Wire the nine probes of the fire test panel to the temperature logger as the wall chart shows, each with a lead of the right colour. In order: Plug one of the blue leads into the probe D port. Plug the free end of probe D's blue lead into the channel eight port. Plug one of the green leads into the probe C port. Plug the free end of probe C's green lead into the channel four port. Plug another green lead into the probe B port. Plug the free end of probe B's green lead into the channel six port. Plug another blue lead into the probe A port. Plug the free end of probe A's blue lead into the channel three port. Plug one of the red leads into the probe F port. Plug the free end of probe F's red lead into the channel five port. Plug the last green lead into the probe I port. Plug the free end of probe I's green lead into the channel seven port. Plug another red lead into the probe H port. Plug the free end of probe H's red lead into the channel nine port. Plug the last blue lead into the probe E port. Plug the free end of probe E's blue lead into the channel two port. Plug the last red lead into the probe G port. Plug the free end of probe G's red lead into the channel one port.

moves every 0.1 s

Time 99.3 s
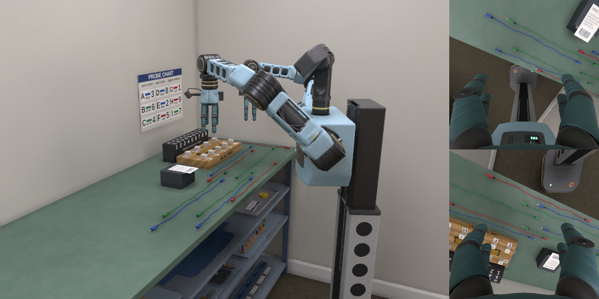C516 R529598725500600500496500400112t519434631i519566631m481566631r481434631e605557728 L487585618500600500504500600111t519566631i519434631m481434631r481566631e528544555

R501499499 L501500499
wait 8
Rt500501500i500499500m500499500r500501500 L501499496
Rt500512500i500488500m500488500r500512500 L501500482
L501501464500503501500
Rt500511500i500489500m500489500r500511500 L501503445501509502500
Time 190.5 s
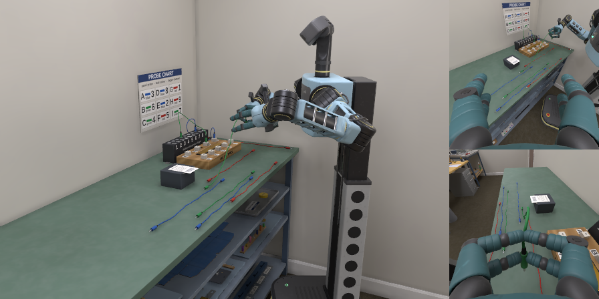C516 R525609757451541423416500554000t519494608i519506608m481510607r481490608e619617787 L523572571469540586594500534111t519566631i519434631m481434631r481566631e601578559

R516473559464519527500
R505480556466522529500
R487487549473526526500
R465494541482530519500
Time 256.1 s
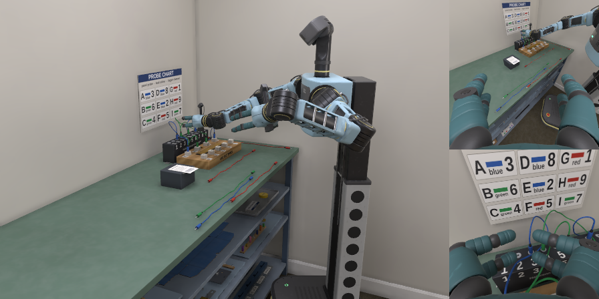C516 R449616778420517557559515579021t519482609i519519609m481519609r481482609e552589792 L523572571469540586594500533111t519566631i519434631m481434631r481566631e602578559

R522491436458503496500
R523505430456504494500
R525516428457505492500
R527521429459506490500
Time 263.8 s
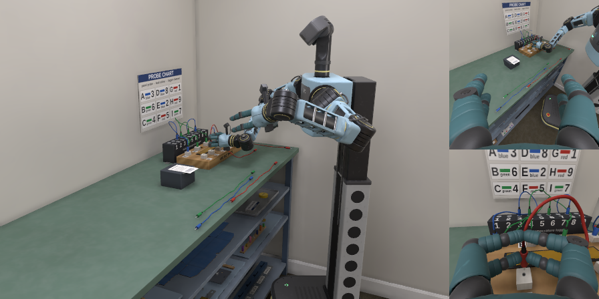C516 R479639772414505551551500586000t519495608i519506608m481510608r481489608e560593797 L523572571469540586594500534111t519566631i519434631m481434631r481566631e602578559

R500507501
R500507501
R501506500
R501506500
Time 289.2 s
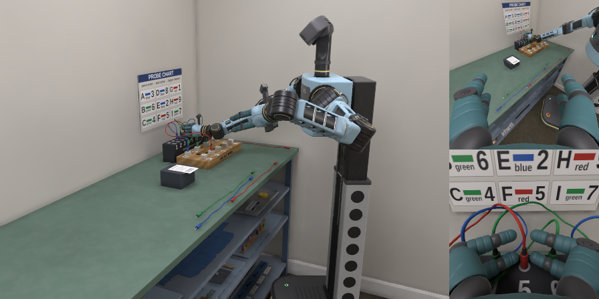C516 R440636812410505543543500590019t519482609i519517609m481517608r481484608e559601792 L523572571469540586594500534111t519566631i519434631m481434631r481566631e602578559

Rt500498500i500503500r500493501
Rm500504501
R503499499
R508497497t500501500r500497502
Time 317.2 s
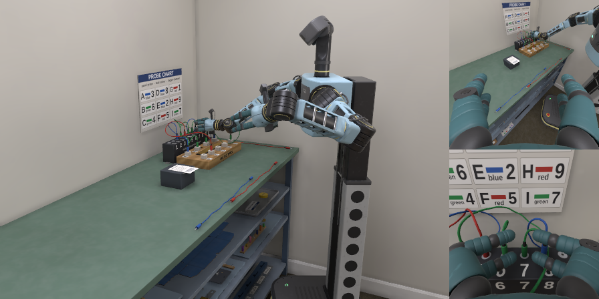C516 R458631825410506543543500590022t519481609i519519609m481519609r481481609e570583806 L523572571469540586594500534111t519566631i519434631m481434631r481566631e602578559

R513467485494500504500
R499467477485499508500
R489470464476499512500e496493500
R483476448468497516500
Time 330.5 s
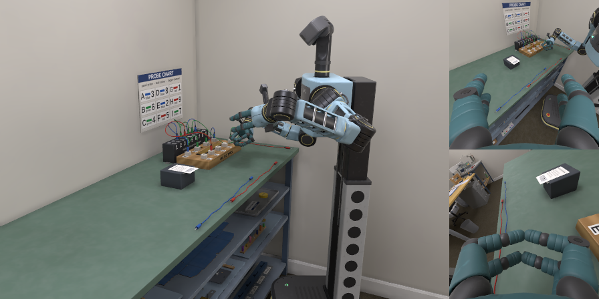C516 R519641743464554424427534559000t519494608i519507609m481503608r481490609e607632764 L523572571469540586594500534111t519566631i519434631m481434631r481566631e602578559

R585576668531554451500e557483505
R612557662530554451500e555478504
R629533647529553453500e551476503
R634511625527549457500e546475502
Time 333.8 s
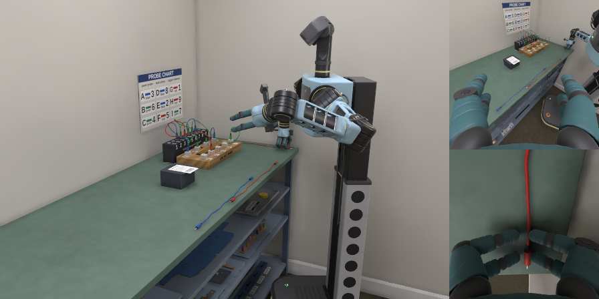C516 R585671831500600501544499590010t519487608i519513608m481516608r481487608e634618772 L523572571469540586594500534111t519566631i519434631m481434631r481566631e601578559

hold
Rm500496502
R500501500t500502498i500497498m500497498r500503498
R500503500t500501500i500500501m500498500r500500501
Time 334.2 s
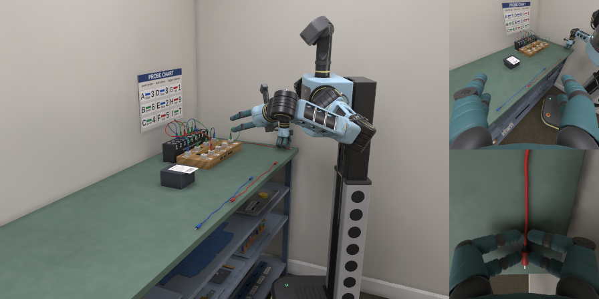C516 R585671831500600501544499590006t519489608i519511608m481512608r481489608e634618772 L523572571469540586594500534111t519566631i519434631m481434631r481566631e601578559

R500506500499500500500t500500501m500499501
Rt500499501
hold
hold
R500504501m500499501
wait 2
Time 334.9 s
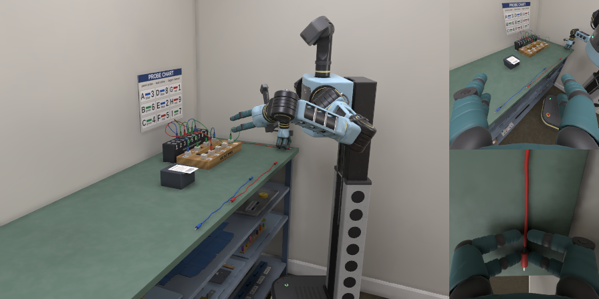C516 R585672831500600500544500590007t519488609i519512609m481512609r481488609e634618773 L523572571469540586594500534111t519566631i519434631m481434631r481566631e601578559

hold
R500505501t500505501i500495501m500500501
R500506501
Rt500505500i500495500
Rt500505500i500495500
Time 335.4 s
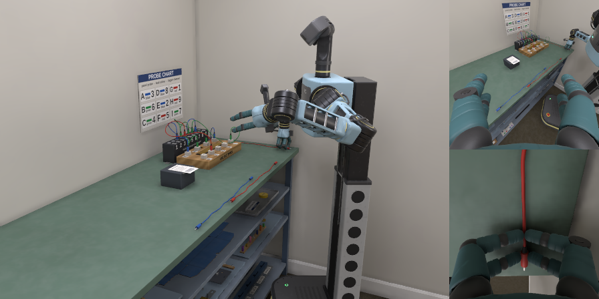C516 R585672831500600500544500590000t519492609i519508609m481512609r481488609e634618773 L523572571469540586594500534111t519566631i519434631m481434631r481566631e601578559

Rt500505500i500495500
Rt500501499i500497499m500497499r500503499
R500505501t500505495i500491493m500490494r500510494
R500504501t500509491i500485487m500484488r500515488
R500498500t500511491i500484486m500484487r500516487
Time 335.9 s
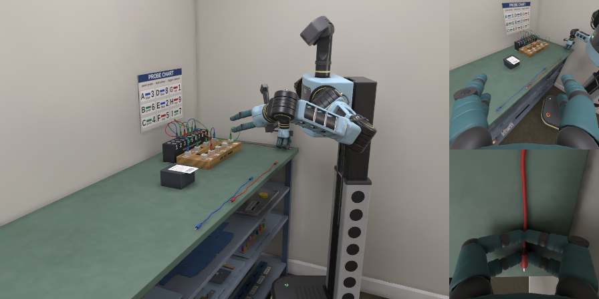C516 R585672831500600500544500590000t519494608i519506608m481510607r481490608e634618773 L523572571469540586594500534111t519566631i519434631m481434631r481566631e602578559

R500492500t500510492i500485487
R500487500
R501483500
R501480500
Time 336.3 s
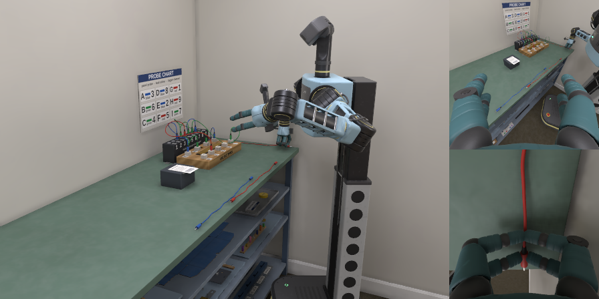C516 R585668831500600500544500590000t519495607i519506608m481510607r481490608e634618773 L523572571469540586594500534111t519566631i519434631m481434631r481566631e601578559

R501476501
R500470501
R500466501e507488510
R500469501e509485512
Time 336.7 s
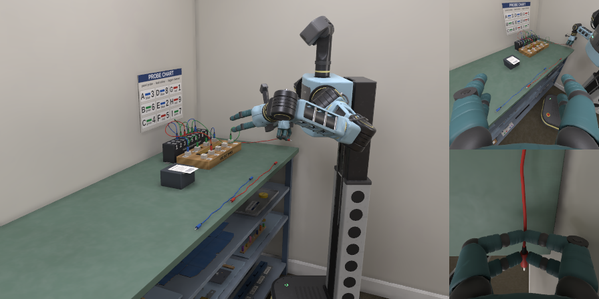C516 R585657831500600500544500590000t519495607i519506608m481510607r481490608e635616775 L523572571469540586594500534111t519566631i519434631m481434631r481566631e601578559

R500476500e509485511
R501487500e506490507
hold
hold
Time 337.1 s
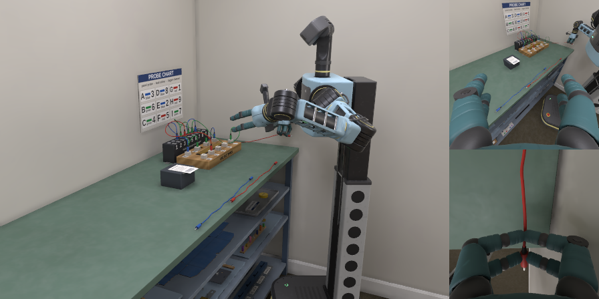C516 R585653831500600500544500590000t519495607i519506608m481510607r481490608e638612777 L523572571469540586594500534111t519566631i519434631m481434631r481566631e601578559

R500500501
hold
hold
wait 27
R500493500
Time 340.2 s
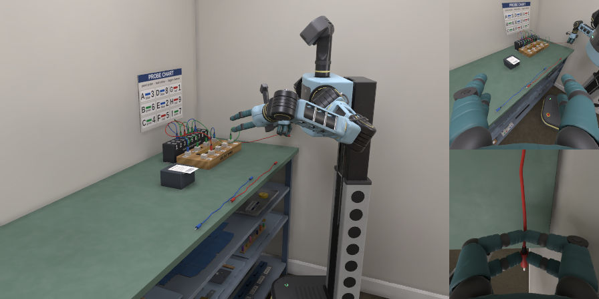C516 R585653831500600500544500590000t519495607i519506608m481510607r481490608e637612778 L523572571469540586594500534111t519566631i519434631m481434631r481566631e601578559

R500487500
R499484497
R497486492499498501500
R486493485498494503500e505494502
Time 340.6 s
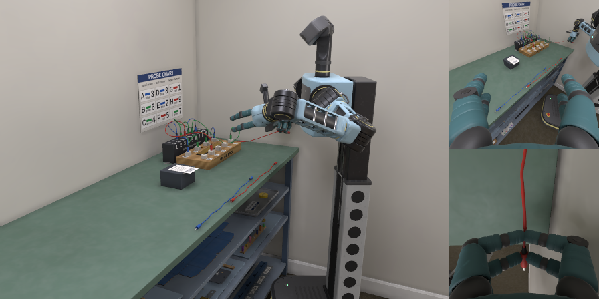C516 R585648830500600500544500590000t519495607i519506608m481510607r481490608e638611778 L523572571469541586594500534111t519566631i519434631m481434631r481566631e601578559

R475499478496489506500e504494503
R459502471495483509500e497498506
R448500465494479511500e489504507
R440495460495474513500e483506511
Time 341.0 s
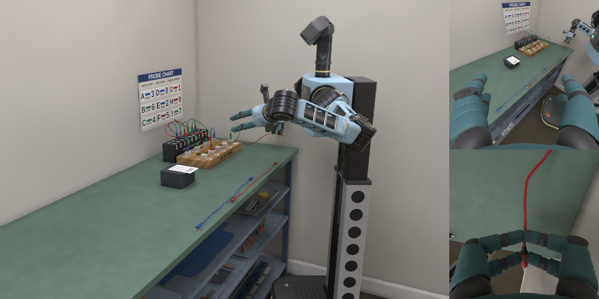C516 R571648819491599494525508597000t519495607i519506608m481510607r481490608e637611780 L523572571469540586594500534111t519566631i519434631m481434631r481566631e602578559

R437490458495471513500e485498519
R437486456496469513500e483494524
R440482453496468514500e478495524
R443479450497467514500e474498522
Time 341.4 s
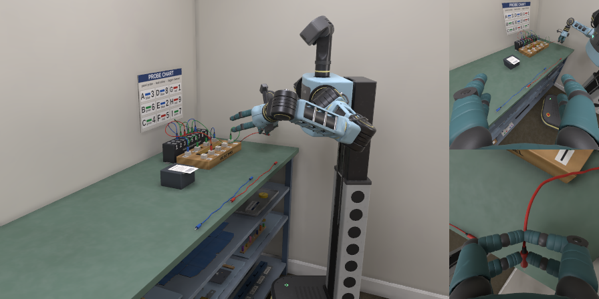C516 R550643804481597484488514598000t519495607i519506608m481510607r481490608e631610787 L523572571469541586594500534111t519566631i519434631m481434631r481566631e601578559

R447477447497466514500
R451476444497465514500
R456477440496464514500
R462478436494464515500
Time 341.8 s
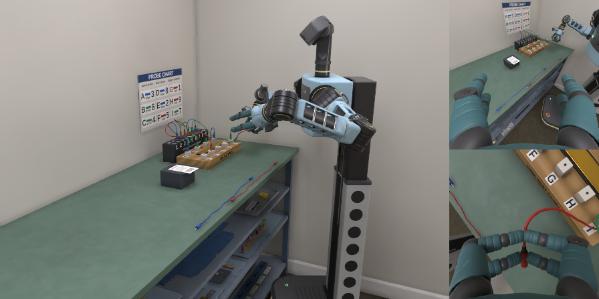C516 R533636784476593473448511585000t519495607i519506608m481510607r481490608e620609794 L523572571469541586594500534111t519566631i519434631m481434631r481566631e602578559

R467480432491465515500
R473482429488466514500
R479484427486468514500i500486488
R484485426483470514500
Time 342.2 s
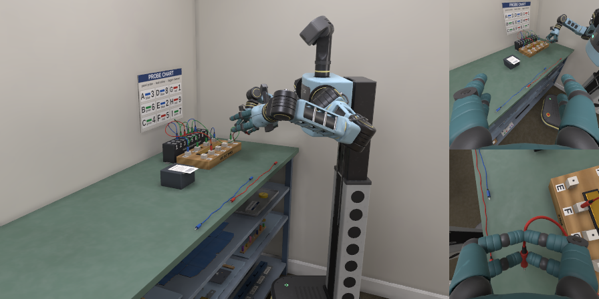C516 R524630759477585452419510557000t519495607i519506608m481510607r481490608e609609798 L523572571469541586594500534111t519566631i519434631m481434631r481566631e602578559

R488485426480473513500
R491483425477476513500
R493481425475478512500
R496478426473480511500
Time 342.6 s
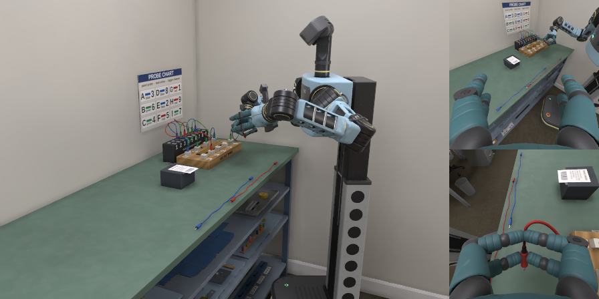C516 R521624734484567427405509530000t519495607i519506608m481510607r481490608e600614795 L523572571469541586594500534111t519566631i519434631m481434631r481566631e601578559

R498475427471482510500
R501471428470484509500
R503468429469486509500
R506465431470487508500
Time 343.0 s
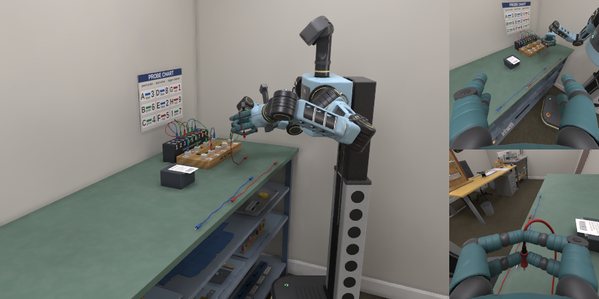C516 R522616712493542409401507511000t519495607i519506608m481510607r481490608e592622785 L523572571469541586594500534111t519566631i519434631m481434631r481566631e602578559

R509464435471487507500
R512468444475488505500
R513474456481490504500
R510484473488494503500
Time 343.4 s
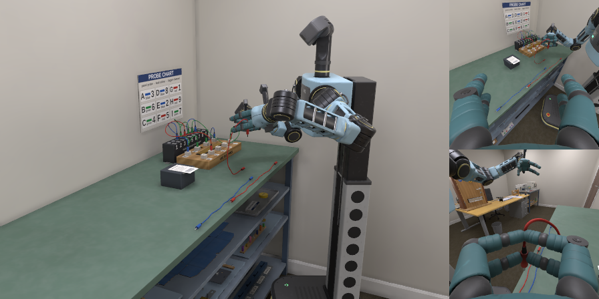C516 R526604690506513401400501494000t519495607i519506608m481510607r481490608e587629773 L523572571469541586594500534111t519566631i519434631m481434631r481566631e602578559

hold
R503497497497499501500
hold
hold
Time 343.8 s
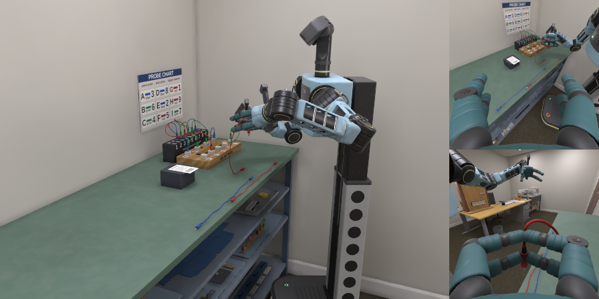C516 R527602688507509401400500493000t519495608i519506608m481510607r481490608e586630770 L523572571469540586594500534111t519566631i519434631m481434631r481566631e602578559

hold
hold
R501499501
R502499502
hold
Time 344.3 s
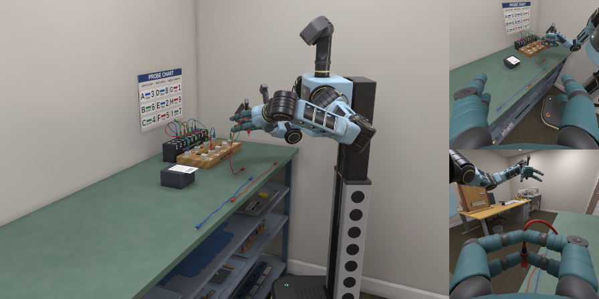C516 R527602688507509401400500493000t519495608i519506608m481510607r481490608e586630770 L523572571469540586594500534111t519566631i519434631m481434631r481566631e602578559

hold
R501499501
hold
hold
hold
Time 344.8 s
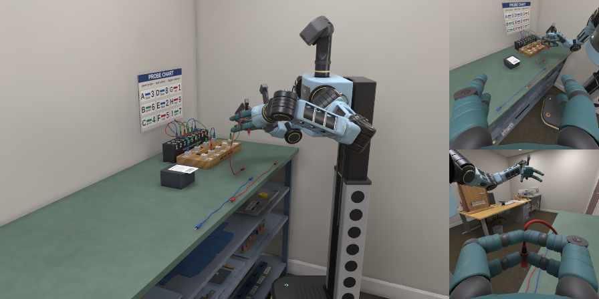C516 R527602688507509401400500493000t519495608i519506608m481510607r481490608e586630770 L523572571469540586594500534111t519566631i519434631m481434631r481566631e602578559

hold
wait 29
R501493501
R502486501
R505480502
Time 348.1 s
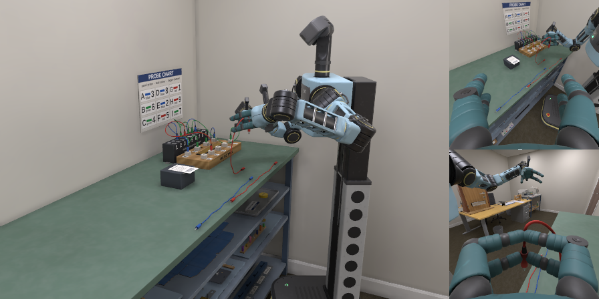C516 R527600688507509401400500493000t519495608i519506608m481510607r481490608e586630770 L523572571469540586594500534111t519566631i519434631m481434631r481566631e602578559

R507479504499502499500e499500500
R502484514497509497500
R492492525496517494500
R479504540496525492500
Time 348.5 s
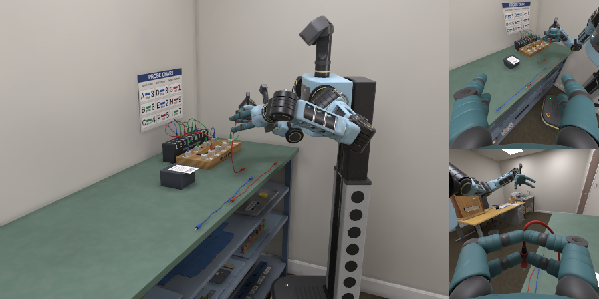C516 R526595693496506400400504505000t519495608i519506608m481510607r481490608e589630772 L523572571469540586594500533111t519566631i519434631m481434631r481566631e602578559

R468514550498529492500
R462521558501531494500
R460524562504530496500
R462523565506529498500e523497503
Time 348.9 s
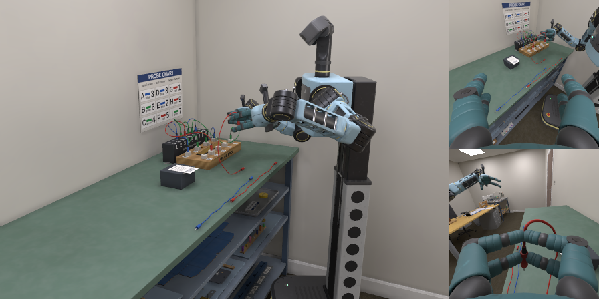C516 R512601712463509408408510538000t519495608i519506608m481510607r481490608e600629775 L523572571469540586594500534111t519566631i519434631m481434631r481566631e602578559

R463521567507528500500
R465518569507528502500
R466515571507529503500
R468511572507529504500
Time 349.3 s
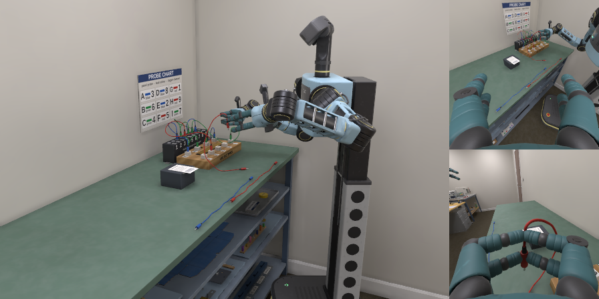C516 R499607735436514425425505565000t519495608i519506608m481510607r481490608e605628775 L523572571469540586594500534111t519566631i519434631m481434631r481566631e601578559

R470508573507531505500
R473508574504533505500
R478509575501536506500
R486515575497538505500
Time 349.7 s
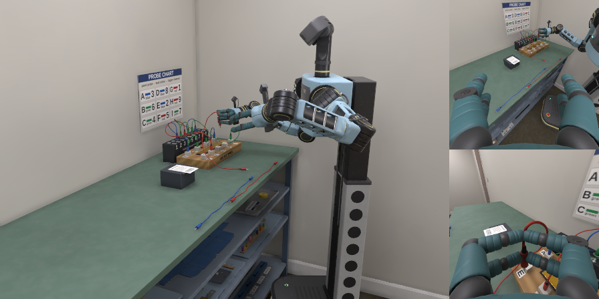C516 R489610760412512454454498589000t519494608i519506608m481510607r481490608e608629773 L523572571469540586594500534111t519566631i519434631m481434631r481566631e601578559

R494523574495540503500
R503531571494539502500
R510536569495537501500
R516539568498534501500
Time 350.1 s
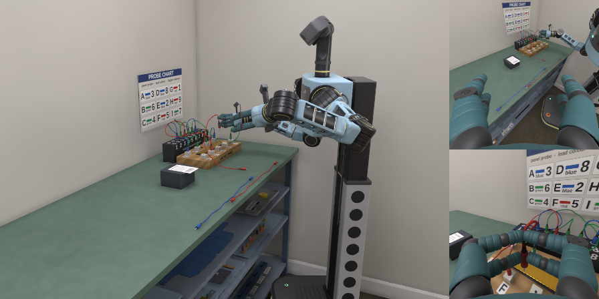C516 R489619785400508494495504600000t519494608i519506608m481510607r481490608e613632762 L523572571469540586594500534111t519566631i519434631m481434631r481566631e601578559

R518540565501531501500
R518540558503526501500
R516537547504520502500
R512532531504513501500
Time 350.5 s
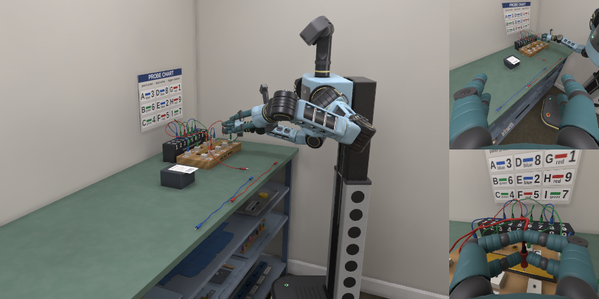C516 R494632804403506522522501598000t519494608i519506608m481510607r481490608e615632756 L523572571469540586594500534111t519566631i519434631m481434631r481566631e601578559

R508526517
R504518508
R502509503500502500500
hold
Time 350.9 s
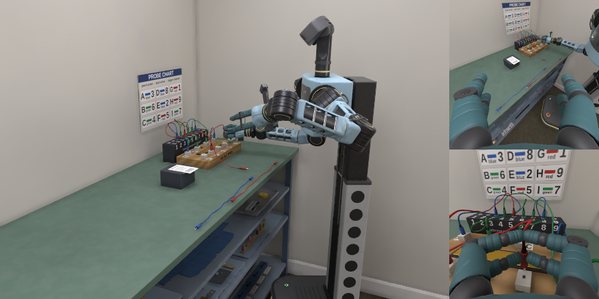C516 R496637806404505526527500596000t519494608i519506608m481510607r481490608e618630761 L523572571469540586594500534111t519566631i519434631m481434631r481566631e601578559

hold
hold
hold
hold
hold
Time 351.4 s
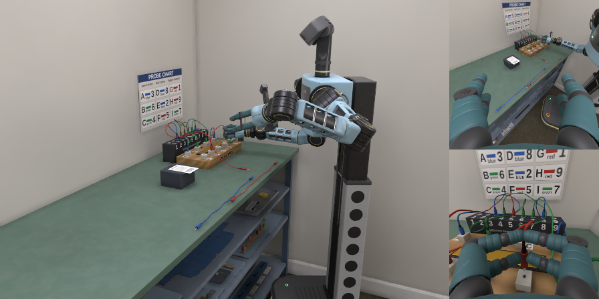C516 R496637806404505527527500596000t519494608i519506608m481510607r481490608e618631760 L523572571469540586594500534111t519566631i519434631m481434631r481566631e601578559

R501502501
R500504501
R500506501
R500506501
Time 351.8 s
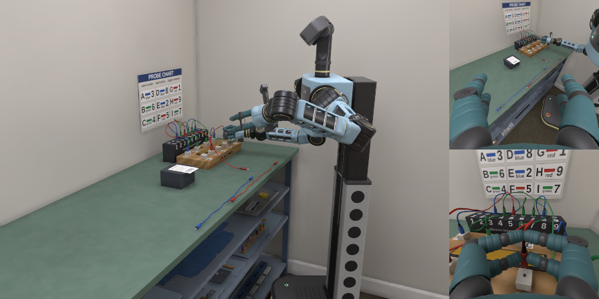C516 R495638806404505527527500596000t519494608i519506608m481510607r481490608e618630761 L523572571469540586594500534111t519566631i519434631m481434631r481566631e601578559

R500506502
R500506501e509485533
R501507501e509481540
R501509501e507482535
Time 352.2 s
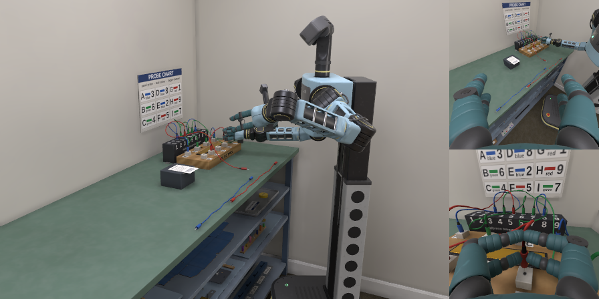C516 R495640806404505527527500596000t519494608i519506608m481510607r481490608e621626770 L523572571469540586594500534111t519566631i519434631m481434631r481566631e601578559

R502509502e503487524
R501507501
R501507501
R501508501
